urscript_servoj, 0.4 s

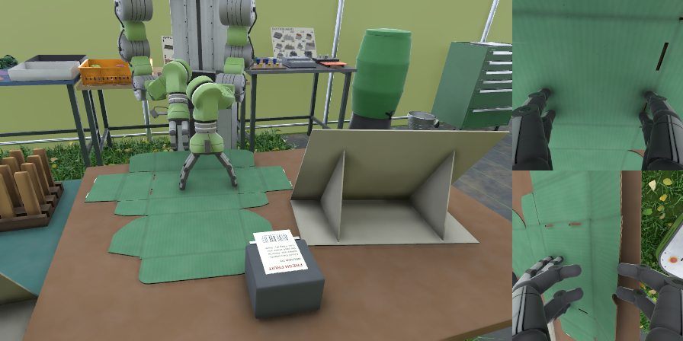R joints -48 -19 44 92 24 -112 -120, 411 92 54, 44 16 -89, -83 -32 -46, 45, tips 18 -28 130, 18 33 131, -18 33 131, -18 -28 131. L joints 2 -12 59 59 39 -122 -29, 522 221 17, 13 5 -99, -37 93 0, 126, tips 18 76 146, 18 -76 146, -18 -74 147, -18 74 147. Torso joints 662. Base. Camera 1322 500 486, -88 -15 -45, -19 98 3
servoj([-0.8383, -0.3354, 0.7669, 1.5979, 0.4190, -1.9503, -2.0879]) # right
rq_move(164) # right
set_thumb([0.018, -0.028, 0.130]) # right
set_index([0.018, 0.033, 0.131]) # right
set_middle([-0.018, 0.033, 0.131]) # right
set_ring([-0.018, -0.028, 0.131]) # right
servoj([0.0289, -0.2168, 1.0308, 1.0314, 0.6854, -2.1287, -0.4988]) # left
rq_move(0) # left
set_thumb([0.018, 0.076, 0.146]) # left
set_index([0.018, -0.076, 0.146]) # left
set_middle([-0.018, -0.074, 0.147]) # left
set_ring([-0.018, 0.074, 0.147]) # left
set_torso([0.662])
set_base([0.000, 0.000, 0.0000])

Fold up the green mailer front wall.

servoj([-0.8171, -0.2826, 0.7779, 1.5572, 0.4333, -1.9660, -2.1002]) # right
rq_move(187) # right
set_index([0.018, 0.022, 0.129]) # right
set_middle([-0.018, 0.021, 0.129]) # right
set_ring([-0.018, -0.029, 0.131]) # right
servoj([0.0294, -0.2141, 0.9889, 1.0339, 0.6562, -2.0768, -0.5337]) # left
rq_move(11) # left
set_thumb([0.019, 0.059, 0.151]) # left
set_index([0.018, -0.057, 0.152]) # left
set_torso([0.661])
set_base([0.000, 0.000, 0.0005])
